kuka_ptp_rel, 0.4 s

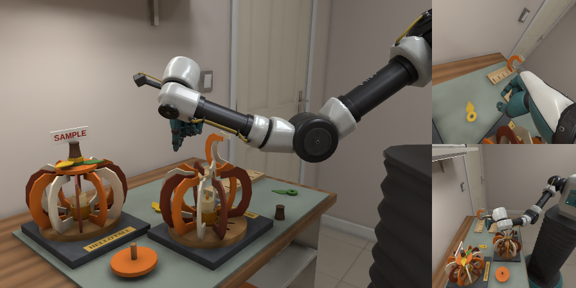R joints 46 1 65 -45 -108 93, 564 -359 193, 15 -12 -98, -28 -96 8, 6, tips 15 32 124, 15 62 125, 6 44 74, -10 40 66, -21 39 59. Torso joints 449. Base. Camera 531 519 422, -7 -96 -25, -100 7 1

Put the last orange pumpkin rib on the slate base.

PTP_REL {A1 -0.18, A2 0.08, A3 0.43, A4 0.05, A5 -0.13, A6 -0.16}
GRIP(5.9)
SET_base({forward 59.0, left 25.5, turn_left -3.52})
